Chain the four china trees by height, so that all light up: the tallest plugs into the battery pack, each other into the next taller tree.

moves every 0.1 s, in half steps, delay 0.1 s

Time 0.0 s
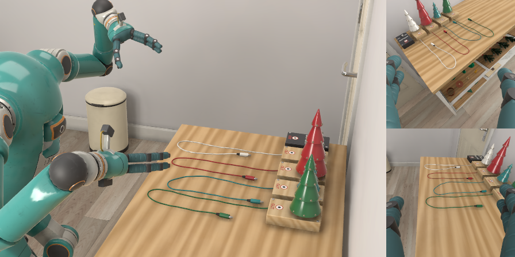C527 R469657523546534582589484457126t500425646i512574647m488574647e388687487 L459648676557547433419521446126t500575645i512426647m488426647e413685753

hold
R500494500 L500494500
R498478500500500498500e502484502 L498480500e503484497
R498460500e501466504 L496462501500500498500e501470494
R498446500500500498500e501452504 L496450501e499456494
R498442500e500446502 L498442500500500498500e500446498
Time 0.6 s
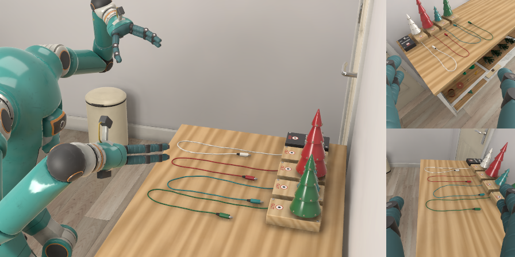C527 R468649523547533582588482457126t500425646i512574647m488574647e388680487 L458641676558546432419522446126t500575645i512426647m488426647e414678752

R498448498e498450502 L498448500e498450498
R498456498500500498500e497456505 L498456500e491458498
R498460500e493456506 L498460500e489462496
R498458500e493452506 L498458500500500498500e485460497
R500464500e493452508 L500462500e483462498
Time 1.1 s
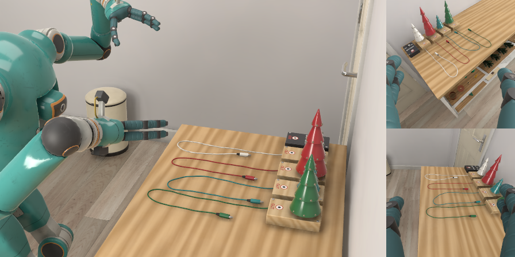C527 R468636523547532582588481457126t500425646i512574647m488574647e387667488 L457627676558545432419523446126t500575645i512426647m488426647e412666752

R502466500e492452508 L502464500500500500500e481460498
R504478499500500502500e490456508 L504476499500500502500e475466497
R506496499499500504500e488468511 L506492501501500504500e473478498
R506510499499502504500e493486506 L506506501501498504500e482492500
R504510499501502504500e496500501
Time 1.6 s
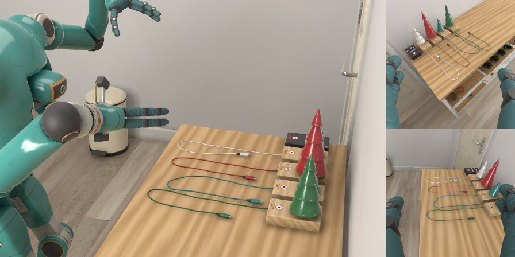C527 R469631523547534582588483457126t500425646i512574647m488574647e385657491 L458623676558546433419521445126t500575645i512426647m488426647e406659751

R500504500500500502500 L502502500500500502500
hold
L498496500
R500498500 B501499499
R500498500 B504495498
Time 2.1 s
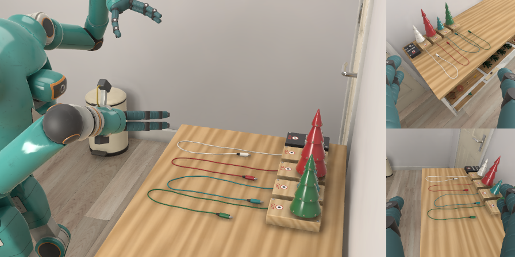C527 R469632522546534582589484457126t500425646i512574647m488574647e385658490 L459623676557547433419521446126t500575645i512426647m488426647e406659751

B508489495
B512483492
B516478489
B519473487
B521470485
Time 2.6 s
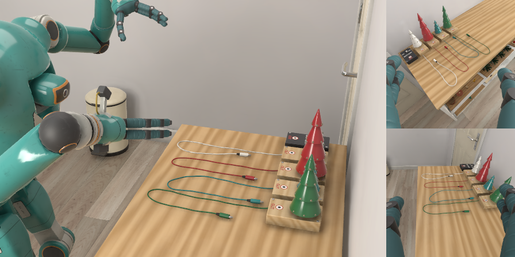C527 R471632509549534580587484454126t500425646i512574647m488574647e386658479 L466623663555547431417521448126t500575645i512426647m488426647e416659739

B524467484
B525465483
B526464482
B526464482
B524465483
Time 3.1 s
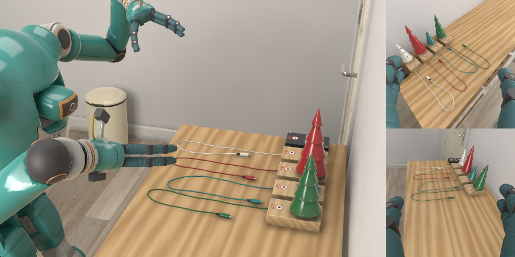C527 R474632481554534577584484448126t500425646i512574647m488574647e388658457 L479623635550547427414521454126t500575645i512426647m488426647e435659714

B523468484
B521471486
B518475488
B514480490
B511485492
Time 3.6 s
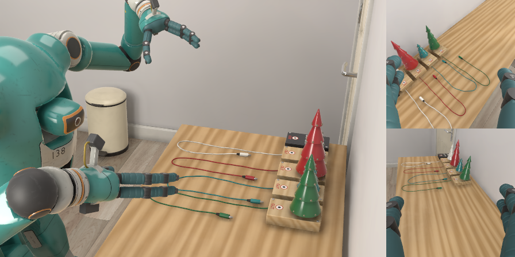C527 R476632459558534574581484444126t500425646i512574647m488574647e388658440 L489623612546547425412521458126t500575645i512426647m488426647e448659694

B507491495
hold
hold
hold
hold
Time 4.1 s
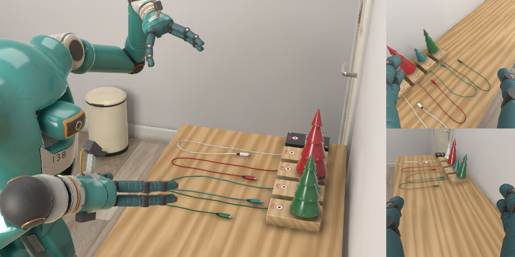C527 R475632456559534574581483443126t500425646i512574647m488574647e388658437 L490623609546547424411521459126t500575645i512426647m488426647e450659691

hold
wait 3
R500500500
hold
hold
hold
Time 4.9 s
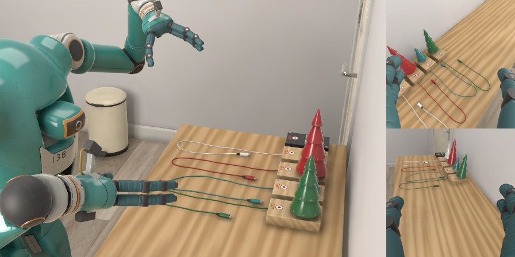C527 R476632456559534574581484443126t500425646i512574647m488574647e388658437 L490623609546547424411521459126t500575645i512426647m488426647e450659691

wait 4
L502502500t500499500i500501500m500501500
L506510501t500491500i500509500m500509500
L513518501t500488500i500512500m500512500
L517522502498498502500t500489500i500511500m500511500
L517524502t500491500i500511500m500511500
L516526501498498502500t500493500i500511500m500511500
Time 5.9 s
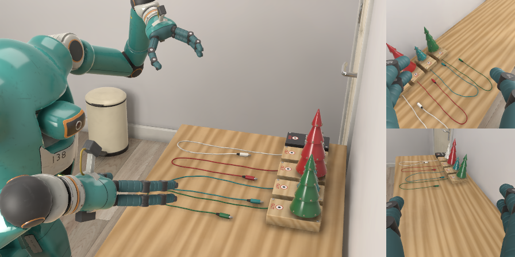C527 R476632456559534574581484443126t500425646i512574647m488574647e388658437 L493628609546547425411520458105t500562646i512440647m488440647e448663690

L518528500497498505500t500494500i500511500m500511500
L523532501495496507500t500494500i500511500m500511500
L527536502492492510500t500494499i500511497m500511497
L535548503488486519500t500493499i500511493m500511493
L544558503483482526500t500492500i500512488m500512488
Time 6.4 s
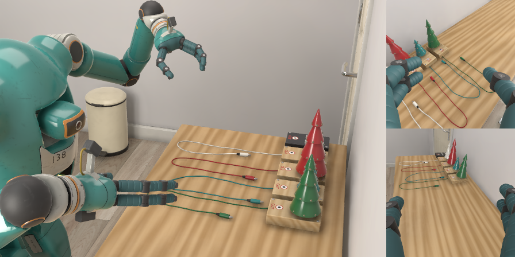C527 R476632456559534574581484443126t500425646i512574647m488574647e388658437 L500638610546546424413508452077t500552645i512457644m488457644e445671688

L547562502475474536500t500491497i500512486m500512486
L547562500471470545500t500491494i500511490m500511490
L545556498467466548500t500491491i500511495m500511495
L538548498465466546500t500489488i500510498m500510498e490538472
L531540499467468544500t500489489i500506499m500506499e492536471
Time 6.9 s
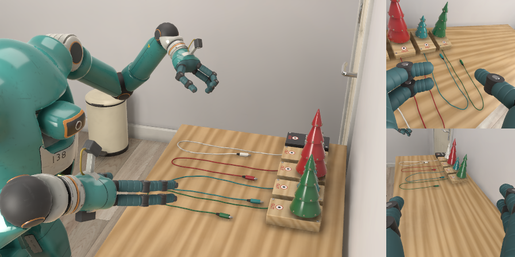C527 R476632456559534574581484443126t500425646i512574647m488574647e388658437 L512653610549544425435461435046t500537637i512475631m488475631e440681682

L526534498470472541500t500491493i500505500m500505500e493528475
L520526498475476534500t500493497i500504500m500504500
L514518499481482527500t500494499
L510516498484484522500t500495500
L510512498485486518500i500500499m500500499
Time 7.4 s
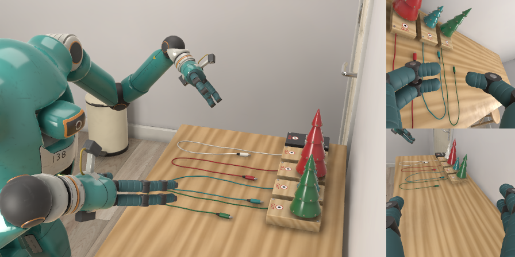C527 R476632456559534574581484443126t500425646i512574647m488574647e388658437 L517660609551542425465431437028t500525629i512481630m488481630e439687677

L510512498485488518500t500494499i500503499m500503499
L510512500484486520500t500497500i500500501m500500501
L510512498482484522500t500497499i500503500m500503500
L510514498479482525500t500493497i500506498m500506498
L514518497476478530500t500499500i500499500m500499500
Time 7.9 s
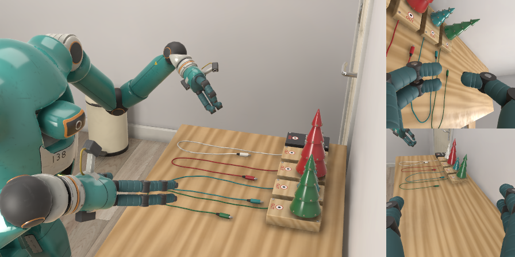C527 R476632456559534574581484443126t500425646i512574647m488574647e388658437 L520664609554540426489416447020t500520628i512483630m488483630e438690673

L515522495471476535500e495526468
L515520495465472538500e493530460
L515520495466470540500
L513518493467472538500
L511516494468474533500
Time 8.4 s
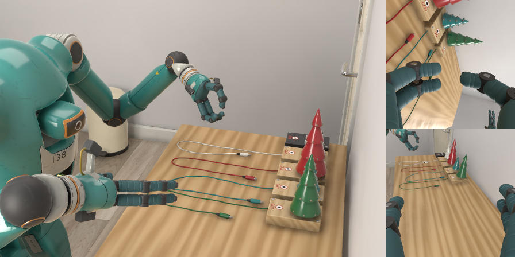C527 R476632456559534574581483443126t500425646i512574647m488574647e388658437 L524669607558537428530408477022t500520629i512481630m488481630e436697664

L510516492469474535500
L512516491465470538500
L514518489464468541500
L514518487464466543500e499522441
L511516485465462545500
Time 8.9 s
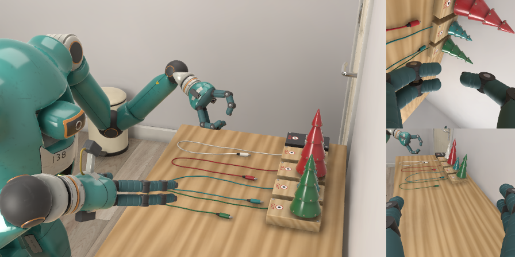C527 R476632456559534574581483443126t500425646i512574647m488574647e388658437 L528674605565537433562424518022t500520629i512481630m488481630e435703652

L511514485467460544500
L511514485471462543500
L511512483476464540500
L509508486483468534500
L508506488488474529500
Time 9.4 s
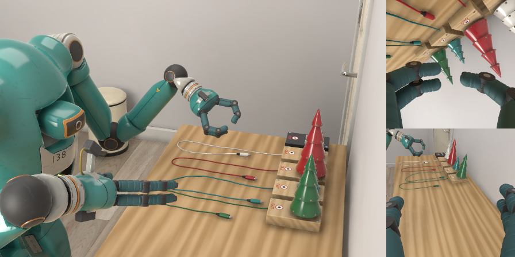C527 R476632456559534574581484443126t500425646i512574647m488574647e388658437 L530678601570547446571459557022t500520629i512481630m488481630e439704638

L506506490493478526500
L506506489495478526500
L506506489497478523500e529488481
L508506488499478525500e535482501
L508506488502478528500e545474517
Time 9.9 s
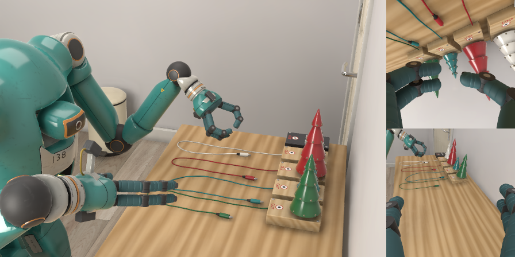C527 R476632456559534574581484443126t500425646i512574647m488574647e388658437 L532680598567562458565479573022t500520629i512481630m488481630e446701633

L509504486502476530500e554464521
L509508486506474536500e561458517
L511508485506476538500e568450512
L509508486507480533500e561450507
L508508490508482529500e549456502
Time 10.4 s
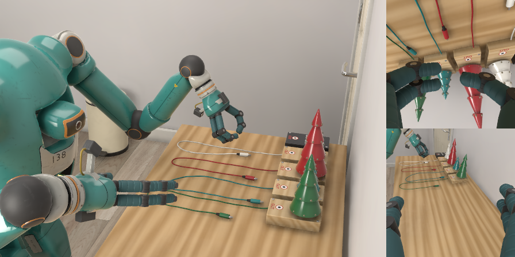C527 R476632456559534574581484443126t500425646i512574647m488574647e388658437 L534682595552582476552493585022t500520629i512481630m488481630e462690637

L507504492507488521500e534464499
L505504495503492516500e525474501
L503504495503494512500
L503504495502496510500e516484501
L503502495502496510500
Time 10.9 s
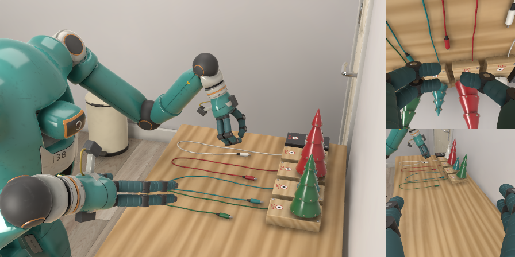C527 R476632456559534574581484443126t500425646i512574647m488574647e388658437 L535683593541590483545496589022t500520629i512481630m488481630e469683636

L503504497505494511500e517480502
L505506493505494513500e523470509
L507508494506494517500e526462515
L507512492504494520500e529458512
L508514492507492521500e528456506
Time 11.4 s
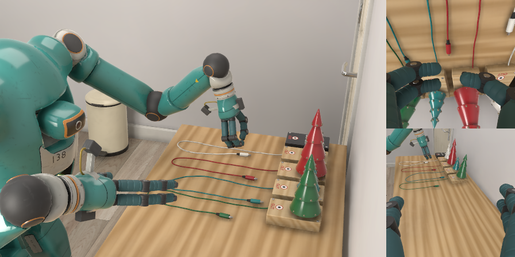C527 R476632456559534574581483443126t500425646i512574647m488574647e388658437 L536685592528595489541498591022t500520629i512481630m488481630e475675638

L509516494507492521500e526462496
L509514494504494518500e519470492
L507518494503496516500e514480491
L509516494503496512500e512480491
L509522496502496508500e507486494
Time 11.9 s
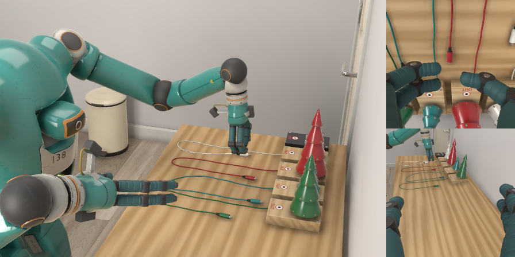C527 R476632456559534574581484443126t500425646i512574647m488574647e388658437 L538690590513599495535500594022t500520629i512481630m488481630e480667637

L512520497501498504500e506488499
L510522498501500504500e504494501
L508524498e503496503
L510520498e501496506
L507518496e501496506
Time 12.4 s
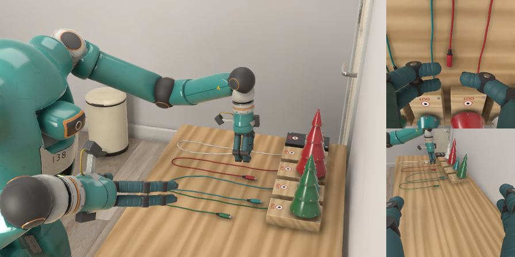C527 R476632456559534574581483443126t500425646i512574647m488574647e388658437 L541696590510599496535500594022t500520629i512481630m488481630e481665637

L503514497
hold
hold
hold
L500516500e499498506
L502530498e499496513
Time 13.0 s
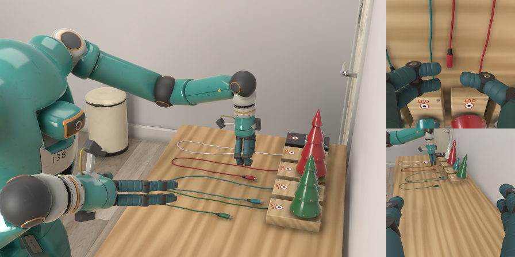C527 R476632456559534574581483443126t500425646i512574647m488574647e388658437 L541698589510599496535500594022t500520629i512481630m488481630e481664638

L502536498500498500500e499496515
L502536498e501498512
L500534498e497504507
L500532500
L500530500
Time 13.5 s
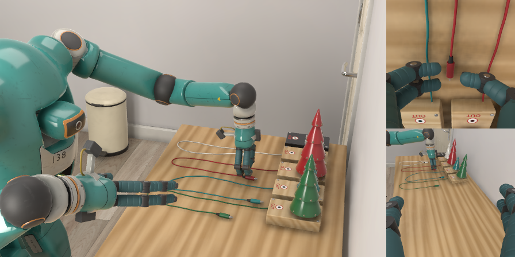C527 R476632456559534574581484443126t500425646i512574647m488574647e388658437 L542707589511599496534500594022t500520629i512481630m488481630e481665640

L500526500
L500518500
L500512500
L500508500
hold
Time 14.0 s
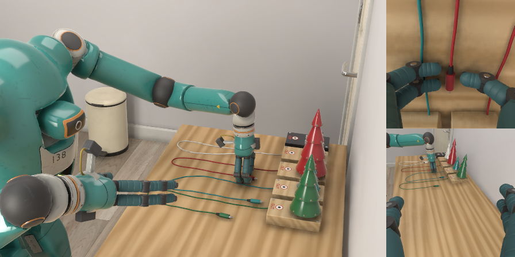C527 R476632456559534574581483443126t500425646i512574647m488574647e388658437 L542712589511599496534500594022t500520629i512481630m488481630e480666640

hold
Lt500496500i500503501m500504500
Li500504501m500505500
Lt500496500
Lt500497500i500504501m500505500
Lt500497500i500504501m500505500
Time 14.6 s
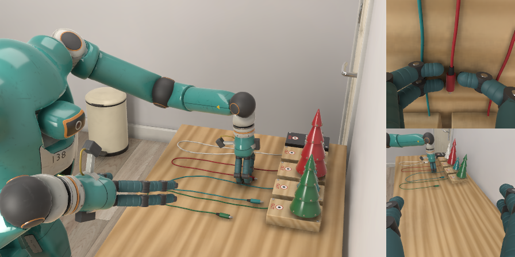C527 R476632456559534574581484443126t500425646i512574647m488574647e388658437 L542712589510599496534500594014t500516629i512485630m488485630e480666640

Li500504501m500505500
Lt500497500i500504501m500505500
Lt500501500i500504501m500501500
Li500504501m500499500
Lt500497498i500501499m500503498
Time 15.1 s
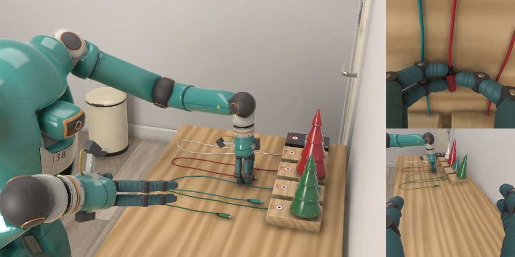C527 R475632456559534574581484443126t500425646i512574647m488574647e388658437 L542712589510599496534500594008t500515630i512490630m488490631e480666640

Lt500487493i500507496m500510494
Lt500480487i500512492m500516490
Lt500480486i500515491m500518489
Lt500481486i500515491
Lt500481486i500515491
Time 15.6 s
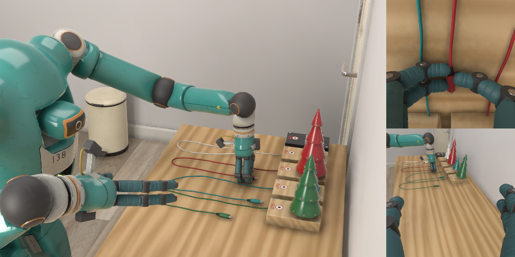C527 R476632456559534574581484443126t500425646i512574647m488574647e388658437 L542713589510599496534500594003t500512628i512492629m488490630e480666640

Lm500519489
Lt500480485i500515491
L500498500
L498486500
L498470500500498500500
L496446501498490500500
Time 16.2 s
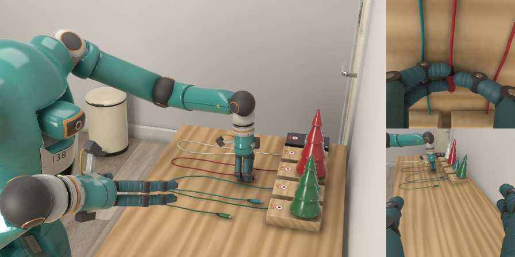C527 R476632456559534574581484443126t500425646i512574647m488574647e388658437 L541709589511599496533500594003t500511629i512492629m488491631e480665640

L494432501494480499500
L495424503487464499500e509472523
L496426509480450500500e504478530
L505438521471444500500e494496536
L511456532464444502500
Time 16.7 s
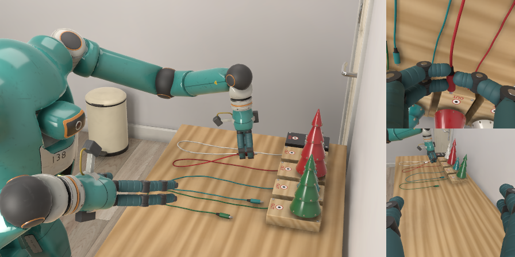C527 R476632456559534574581484443126t500425646i512574647m488574647e388658437 L541691591515598486498515599003t500511629i512492629m488491631e481661647

L518472537456448505500
L521484542453454508500
L521494542450460513500
L523498540446462516500
L522500536445466520500
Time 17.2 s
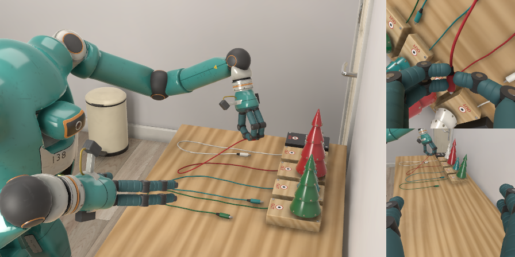C527 R476632456559534574581483443126t500425646i512574647m488574647e388658437 L546686601519585451456552573003t500511629i512492629m488491631e473668657

L520500537444470524500
L520498537444474526500
L520500537444476526500
L520500537445476528500e490518492
L519500539445476528500e494518489
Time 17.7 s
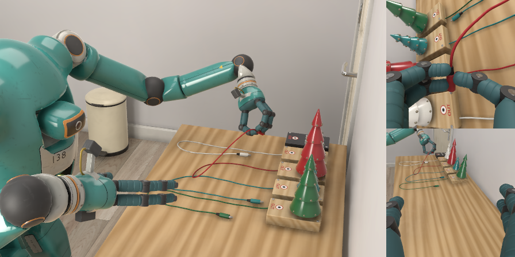C527 R476632456559534574581483443126t500425646i512574647m488574647e388658437 L552685610518554418428564526003t500511629i512492629m488491631e469674658

L521498538447474528500e492514492
L521500538448474526500
L520500537454474522500
L518504535459474519500
L518500537461470517500
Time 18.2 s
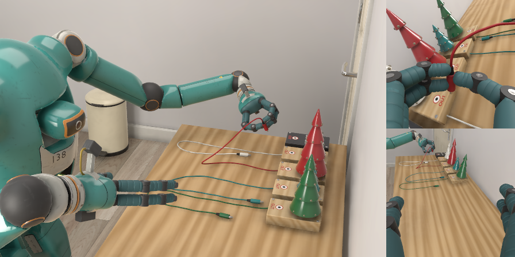C527 R476632456559534574581484443126t500425646i512574647m488574647e388658437 L557684620531518407414547480003t500511629i512492629m488491631e466678657

L519500539463466516500
L515500533472470514500
L513500522484478510500e479528488
L510498516489482506500e484522485
L510494516490484502500e476512522
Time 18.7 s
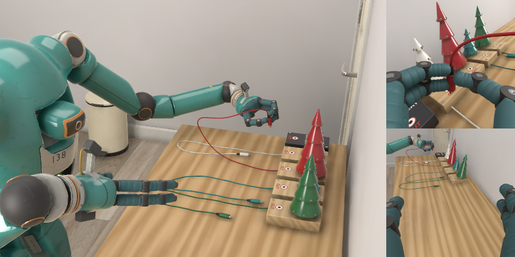C527 R476632456559534574581484443126t500425646i512574647m488574647e388658437 L562684628552502415418529450003t500511629i512492629m488491631e460686654

L509494514491484504500e462494572
L505506515490484508500e460486580
L511504520488478511500e463476576
L521502530487466515500e463462584
L529506539484456522500e468454581
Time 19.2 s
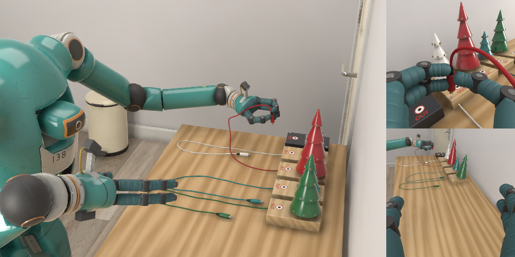C527 R476632456559534574581483443126t500425646i512574647m488574647e388658437 L566683634569499428429517432003t500511629i512492629m488491631e450681675

L545514535485452524500e493450553
L564520529487454525500e525452521
L571526515492468518500e546468488
L565532498498486509500e553488462
L545528490e542498460
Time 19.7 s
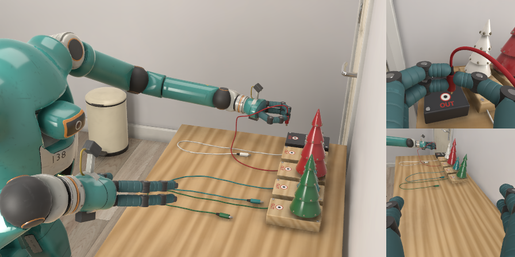C527 R476632456559534574581484443126t500425646i512574647m488574647e388658437 L582690640588507453453500412003t500511629i512492629m488491631e457672677

L525522493500498500500e525502472
L510514498e509502486
hold
L500498500
hold
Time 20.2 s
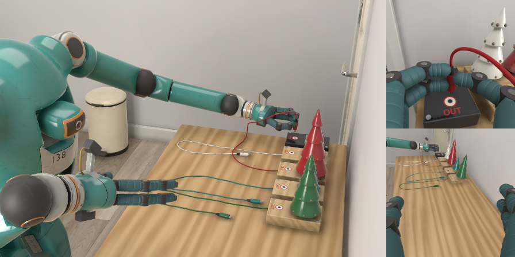C527 R476632456559534574581483443126t500425646i512574647m488574647e388658437 L585692639588507454454500411003t500511629i512492629m488491631e460672673

hold
hold
L500506500504500499500
L502514500508500498500
L503516497510500498500
L503514495507500496500
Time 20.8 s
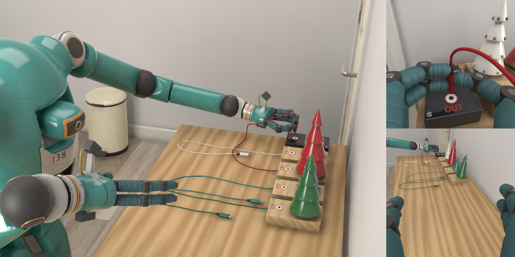C527 R476632456559534574581484443126t500425646i512574647m488574647e388658437 L585695639588508454454505412003t500511629i512492629m488491631e461673672

L502512498505500497500
L500512500502500500500
L500510500
L500514500
L500520500500500502500
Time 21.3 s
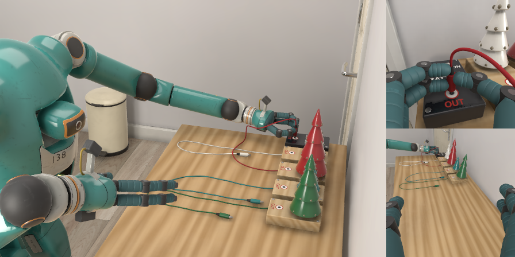C527 R476632456559534574581483443126t500425646i512574647m488574647e388658437 L585698639588508454453507412003t500512629i512492629m488491631e461674670

L498526502
L497532503503500503500
L497536505
L497536505
hold
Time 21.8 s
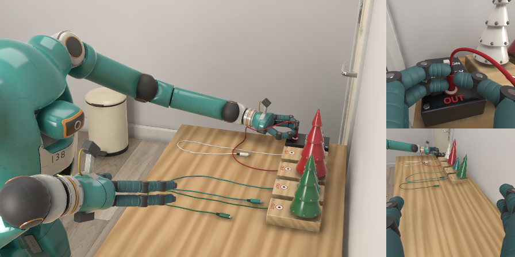C527 R475632455559534574581484443126t500425646i512574647m488574647e388658437 L585700638588509454453507412003t500511629i512492629m488491631e462675668

Lt500479484i500516490m500520487
hold
L497524505
L498514502
L500504502500500500500
L500502500t500485489i500510494m500513491
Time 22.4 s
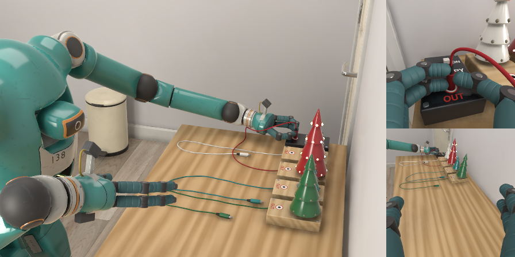C527 R475632456559534574581484443126t500425646i512574647m488574647e388658437 L585700639588509454453507412003t500511629i512492629m488491631e462675669

Lt500498496i500498499m500500497
Lt500508500i500490501m500491499
Lt500510502i500488502m500490500
Lt500510502i500489501m500490500
Lt500505501i500495501m500495501
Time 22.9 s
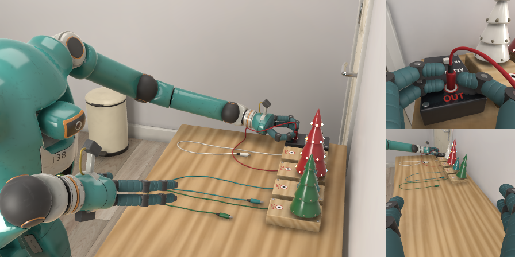C527 R476632456559534574581483443126t500425646i512574647m488574647e388658437 L586700638588509454453507412021t500520630i512482631m488482630e462675669

Lt500501499i500499500m500499500
L498502502t500499499
L489500506
L476498511t500494500i500504500m500504500
L465496518t500495500i500505500m500505500
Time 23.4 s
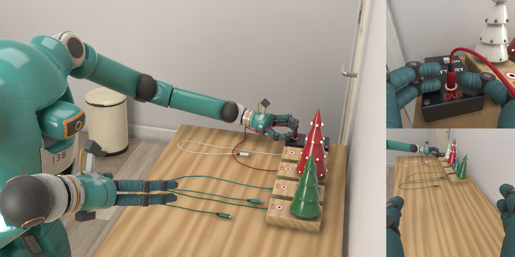C527 R476632456559534574581483443126t500425646i512574647m488574647e388658437 L583700640588509454453507412022t500520629i512481631m488481630e459675672

L458494521i500505500m500505500
L439488532t500497500i500505500m500505500
L423480539502498500500i500505500m500505500
L421454540509490496500t500497500i500505500m500505500
L429432522519484494500t500497500i500505500m500505500
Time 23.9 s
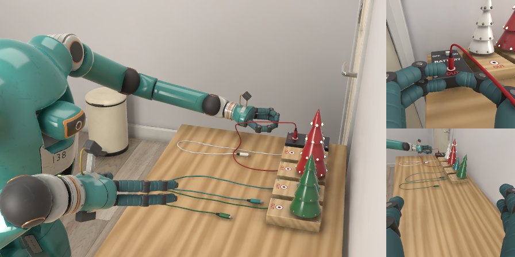C527 R476632456559534574581483443126t500425646i512574647m488574647e388658437 L566694649590509457457510411009t500514629i512488631m488489631e442673688

L442438476529480494500t500496500i500505500m500505500
L453458433540480493500t500496500i500505500m500505500e483488516
L462480410550484493500t500496500i500505500m500505500e514492497
L467496403558490495500t500496500i500505500m500505500e541482491
L471500412563500499500t500496500i500505500m500505500e555464490
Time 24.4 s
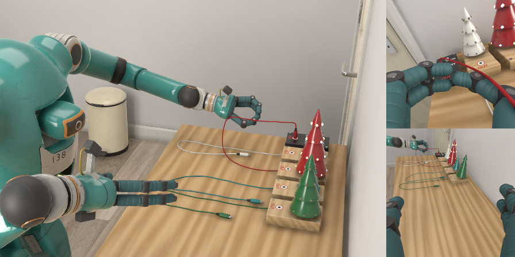C527 R476632456559534574581483443126t500425646i512574647m488574647e388658437 L554684633596517477472548417000t500509630i512495631m488495631e439667693

L473506422566508502500t500496500i500505500m500505500e559456491
L476498429564514502500t500495500m500503500e559446489
L476508438562520505500
L479500443561526505500t500494499
L480508447561530507500t500494495i500507496m500507496
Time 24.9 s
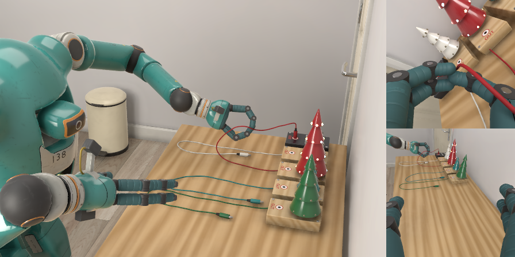C527 R476632456559534574581483443126t500425646i512574647m488574647e388658437 L547685614592532478462584463000t500506631i512498632m488498632e454655690

L481502449559534506500t500486488i500513491m500513491
L481502451556536504500t500480481i500519485m500519485
L482502453554538505500t500480482
L484502452554540505500t500482485m500516488
L484502454552540505500t500488490i500512491m500512491
